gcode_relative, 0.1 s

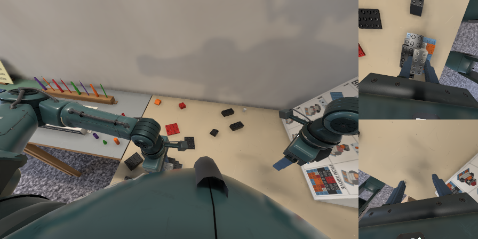R 342 -290 151, 1 0 -100, 76 -65 1, 70. L 278 101 76, 0 -13 -99, -100 5 0, 31. Base. Head 10 50. Camera 105 13 562, 63 11 -76, 17 -99 0

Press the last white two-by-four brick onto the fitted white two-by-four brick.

T2 G91 G1 X0.0 Y0.0 Z0.0 A0.0 B0.0 C0.0 S0.0
